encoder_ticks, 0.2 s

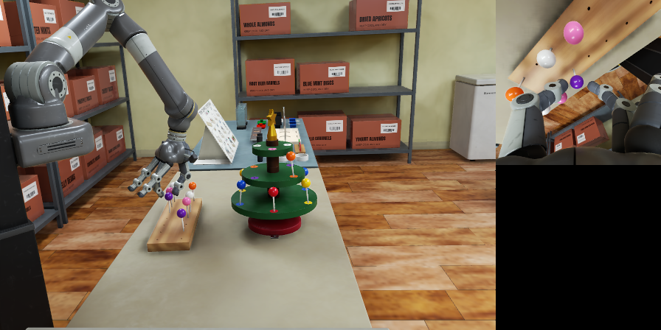R joints -34 56 -48 128 53 58 95, 401 -32 107, -20 13 -97, -98 -6 19, 36, tips 0 -31 176, 30 125 157, 0 28 178, -30 121 160. Torso joints 858. Base. Camera -308 -1205 580, 65 71 -28, 73 -68 -4
1661,2682,1506,3500,2649,2703,3132,36,0,-31,176,30,125,157,0,28,178,-30,121,160,858,0,0,2048

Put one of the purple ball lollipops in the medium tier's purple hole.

1671,2699,1521,3494,2674,2692,3120,26,0,-26,176,30,125,157,0,22,178,-30,124,157,858,0,0,2048
